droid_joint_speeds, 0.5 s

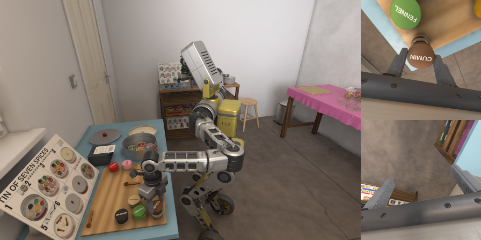R joints 141 72 -108 111 -64 113 -107, 330 -340 1077, 0 0 -100, 53 85 0, 110. L joints 91 135 -88 111 -90 93 -36, 107 580 885, -1 0 -100, -21 -98 0, 51. Torso joints 330. Base. Camera -204 1027 1508, 36 -83 -43, -92 -38 -4

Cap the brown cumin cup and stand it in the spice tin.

[0.01, -0.02, 0.01, -0.02, 0.02, 0.02, 0.00, 0.00, 0.02, 0.00, -0.19, -0.02, -0.07, -0.16, -0.01, 0.68, -0.009, 0.000, 0.000, 0.000]
